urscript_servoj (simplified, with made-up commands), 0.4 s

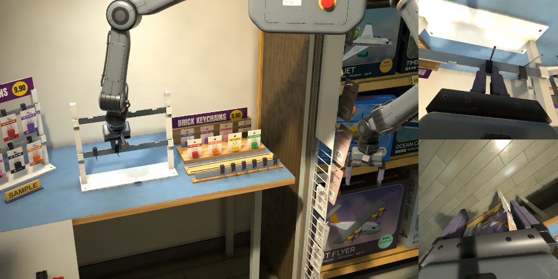R joints -46 26 -22 102 0 -50 34, 49 -240 100, 0 0 -100, 0 100 0, 94. L joints -19 72 -78 68 38 -10 113, 105 673 152, 49 26 -83, -47 88 0, 15. Torso joints 746. Base. Camera -1506 30 992, 89 16 -44, 17 -99 -1
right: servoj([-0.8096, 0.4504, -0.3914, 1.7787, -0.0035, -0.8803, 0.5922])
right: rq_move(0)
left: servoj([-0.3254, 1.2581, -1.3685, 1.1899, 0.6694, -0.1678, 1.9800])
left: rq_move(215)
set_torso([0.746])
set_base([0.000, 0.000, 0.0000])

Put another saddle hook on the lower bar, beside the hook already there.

left: servoj([-0.3252, 1.2591, -1.3684, 1.1910, 0.6671, -0.1668, 1.9801])
left: rq_move(180)
set_base([0.000, 0.000, -0.0001])
